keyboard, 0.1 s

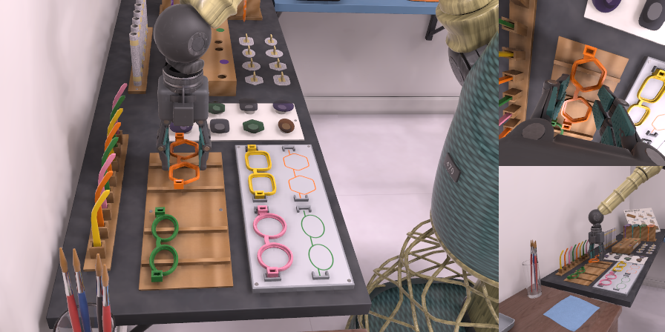R -81 584 749, -1 100 -1, 100 1 9, 51. Camera 640, 4 63 78, 100 -6 0

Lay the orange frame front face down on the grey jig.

> d22 w2 x5
